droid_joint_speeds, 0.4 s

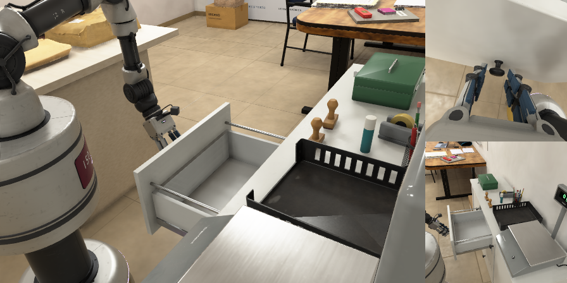R joints -43 69 110 -86 35 -8, 410 155 664, 37 -43 -82, -71 -70 5, 48. Torso joints 24. Camera 384 -825 1336, 12 84 -54, 98 -18 -7

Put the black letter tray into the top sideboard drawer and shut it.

[-0.05, -0.55, 0.44, 0.21, 0.00, -0.20, 0.60, 0.000]
